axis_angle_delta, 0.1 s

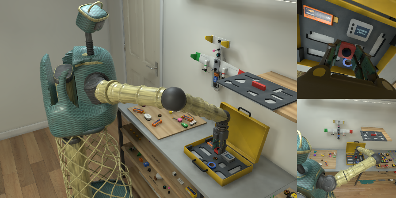R 772 -413 99, 0 0 -100, 33 -94 0, 41. Base. Camera 80 -1703 1188, 17 87 -46, 98 -20 -2

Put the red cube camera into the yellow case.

position: 0.4 -3.2 -0.4; rotation: -0.90 -0.43 -0.08 0.3; gripper: 0.1
base: 0.0 0.0 0.0
